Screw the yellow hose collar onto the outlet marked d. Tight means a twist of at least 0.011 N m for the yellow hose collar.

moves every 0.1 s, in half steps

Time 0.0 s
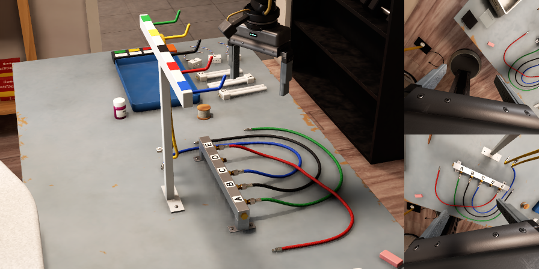C532 R526661550500600500423500564110e550564602 L618650488500600500423500564110e675547474

hold
R500494500 L500494500
R500482500e500482500 L500482500e500482500
R500464500e500464500 L500466500e500464500
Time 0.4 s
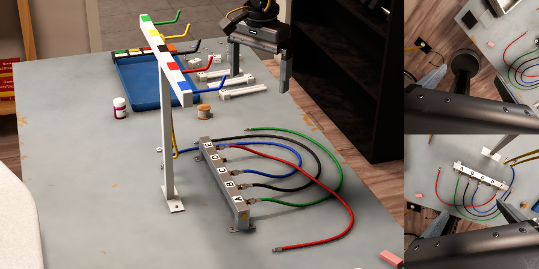C532 R526658550500600500423500564110e550563603 L618647488500600500423500564110e676545474

R502450500e500452500 L502452500e502452500
R502444500e504450501 L502444500e506452501
R502448498e504452501 L502448500e504454501
R500456500e500456500 L500456500e500456500
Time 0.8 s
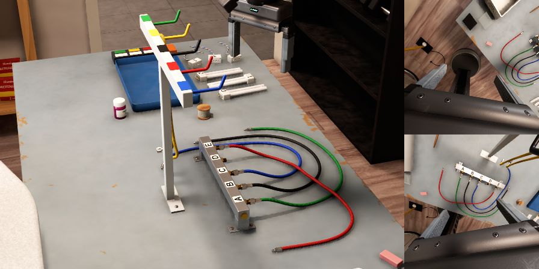C532 R526648550500600500423500564110e551553603 L619636488500600500423500564110e676536474

R500458500e498458500 L500458500e500456500
R500462500e498460500 L498460498e498458500
R500472500e494466497 L500472500e494464497
hold
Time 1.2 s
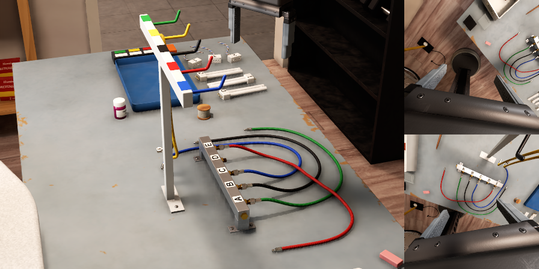C532 R526641550500600500423500564110e550545603 L618629488500600500423500564110e676527474

hold
hold
hold
hold
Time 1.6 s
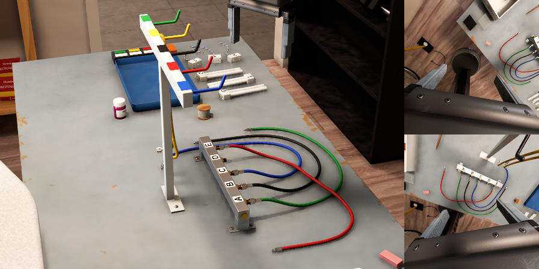C532 R526641550500600500423500564110e550544602 L618630488500600500423500564110e675527474

R498516516492508497460
R493538537485518492460
R483564562476530486460
R475578575470538484460
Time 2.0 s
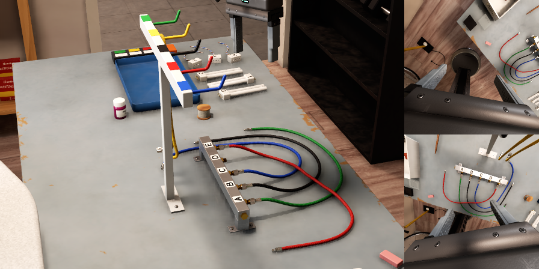C532 R524650559506599487434513574076e547553616 L619630488500600500423500564110e675527474

R472582573468540483460
R471578563470538484460
R469574550474536486465e514612589
R466574542474536486500e518568557
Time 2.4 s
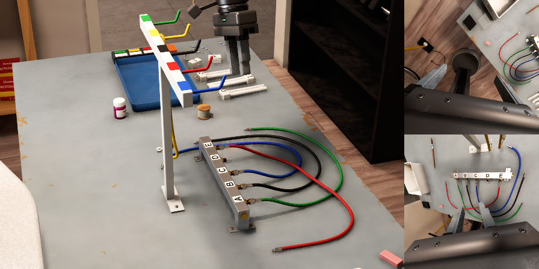C532 R517666571510593464459537583028e548580641 L618629489500600500423500564110e675527474

R454574540472538486500e517536537
R443580542470540484500e509538523
R432584539466542483500
R419586529466544483500
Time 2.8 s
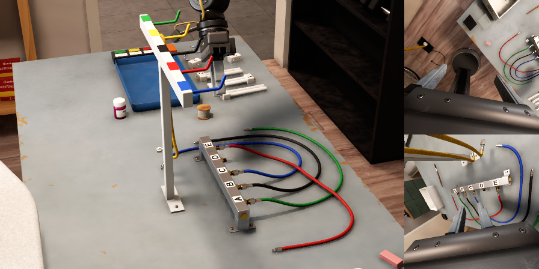C532 R505683579508581441489559580028e549590646 L618630488500600500423500564110e675527474

R411584518466544483500
R402582504468542483500 L500500498
R402574494470540484500
R409562487474534486500
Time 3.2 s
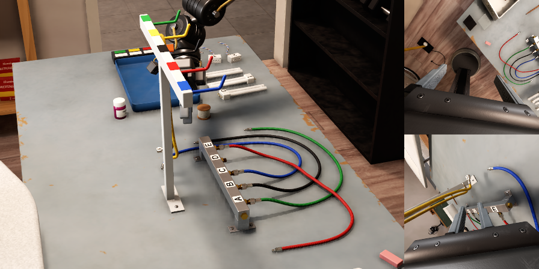C532 R486700579498565424518575564028e546613641 L618630488500600500423500564110e675527474

R425546485481526491500
R445530488487520494500
R465518493492514497500
R482508497
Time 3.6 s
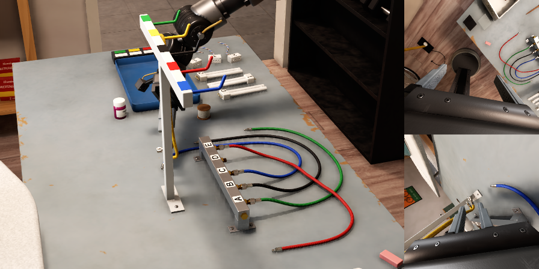C532 R476706577491558419528579554028e543629632 L618630488500600500423500564110e675527474

hold
hold
hold
hold
R499504492
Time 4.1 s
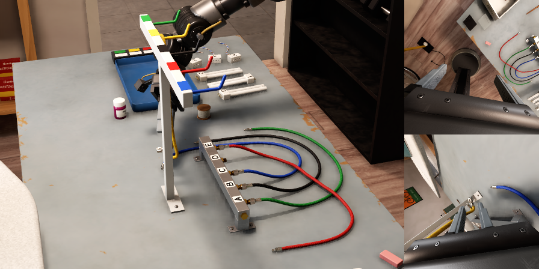C532 R475706577491558419528579554028e543630631 L618630488500600500423500564110e675527474

R499512480
R498518469
R497522467
R496522469
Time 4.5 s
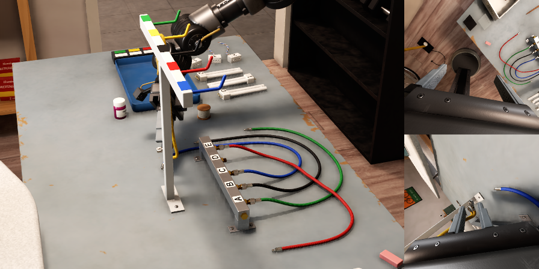C532 R475710571491558419528579554028e542633627 L618630488500600500423500564110e675527474

R498520473
R499514482500500500500
R498510484
hold
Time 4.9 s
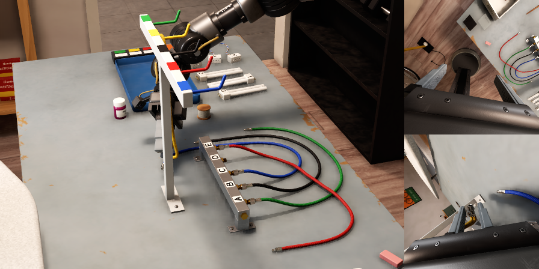C532 R474713567491558419528579554028e541636622 L618630488500600500423500564110e675527474

hold
hold
R500498500500500500472
hold
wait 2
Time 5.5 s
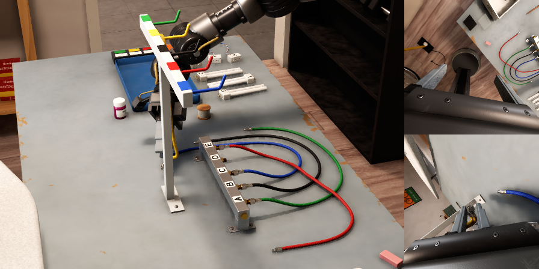C532 R474713567491558419528579554014e541636622 L618630488500600500423500564110e675527474

hold
hold
hold
hold
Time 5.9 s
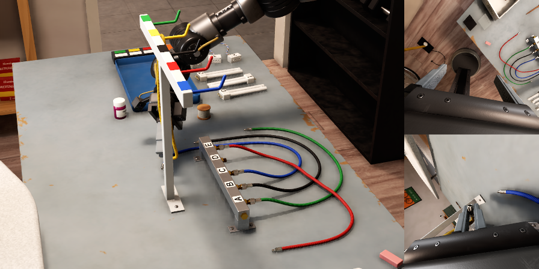C532 R474713567491558419528579554012e541636622 L618630488500600500423500564110e675527474

hold
hold
R510484503
R520466505
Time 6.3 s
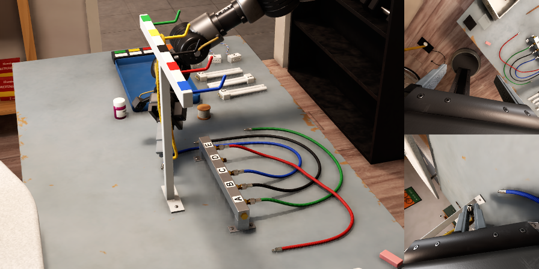C532 R475712567491558419528579554012e541635624 L618630488500600500423500564110e675527474

R537450509502496502500
R557446510503492505500
R576460509505486509500
R591482503506480513500
